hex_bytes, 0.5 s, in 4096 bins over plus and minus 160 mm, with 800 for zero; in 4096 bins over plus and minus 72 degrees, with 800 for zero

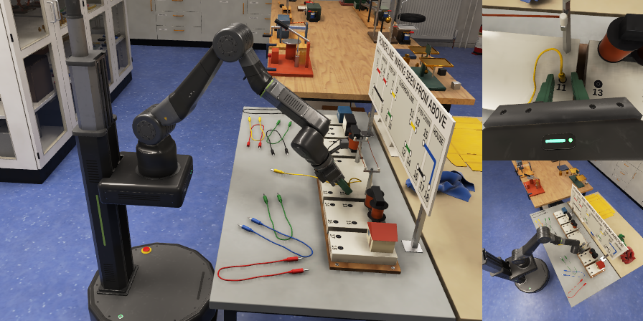R 355 786 1249, 65 75 9, 14 0 -99, 30. Base. Camera 854, 1 49 87, 100 -2 0

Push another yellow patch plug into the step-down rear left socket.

8857144C07F480E808BAC800800800
